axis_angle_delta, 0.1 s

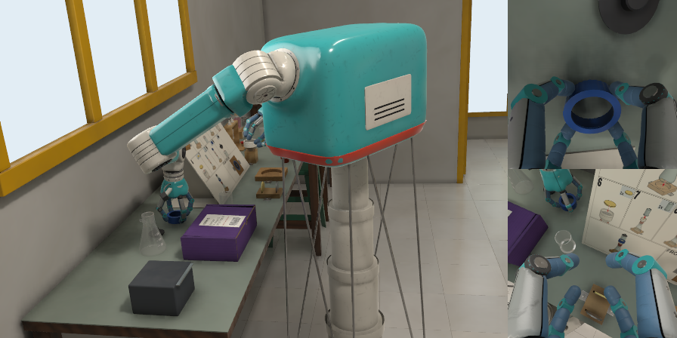R 410 -29 207, 34 60 -73, 36 -80 -49, 44, tips 0 -28 123, 29 0 123, 0 29 123, -28 0 123. L 475 259 24, 12 -1 -99, 18 98 2, 54, tips 0 34 122, 34 0 123, 0 -34 123, -34 0 123. Base. Camera -908 1144 685, 71 -63 -31, -68 -73 -8

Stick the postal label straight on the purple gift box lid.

right gripper: 4.4; thumb: 0.0 0.0 0.0; index: 0.0 0.0 0.0; middle: 0.0 0.0 0.0; ring: 0.0 0.0 0.0
left position: -0.1 0.0 -0.5; rotation: -0.29 0.88 -0.38 0.1; gripper: 4.0; thumb: 0.0 -0.8 -0.2; index: -1.3 0.0 -0.3; middle: 0.0 1.3 -0.3; ring: 1.3 0.0 -0.3
base: 0.0 0.0 0.0
